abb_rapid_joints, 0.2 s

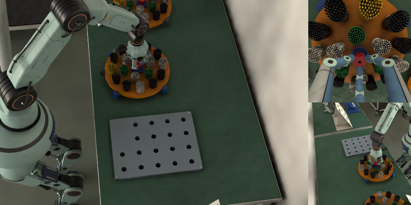R joints -26 28 101 -6 42 -39, 435 220 90, 1 1 -100, 36 93 1, 28, tips 0 -22 146, 18 13 145, -18 11 145. Torso joints 247. Base. Camera 310 -954 1649, 9 52 -85, 99 -13 3
MoveAbsJ [-25.9,28.0,101.0,-5.7,42.5,-39.4], vmax, fine, tool0;
g_MoveTo 27.8;
Set_thumb [0.0,-22.3,146.2];
Set_index [18.1,12.9,145.5];
Set_middle [-18.1,10.9,145.4];
Set_torso [246.9];
Set_base [0.0,0.0,0.0];

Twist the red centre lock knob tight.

MoveAbsJ [-26.0,27.8,101.2,-5.7,42.3,-11.3], vmax, fine, tool0;
g_MoveTo 13.0;
Set_thumb [0.0,9.1,127.9];
Set_index [-13.3,-9.4,120.6];
Set_middle [13.5,-8.2,121.4];
Set_base [-0.1,0.1,0.0];
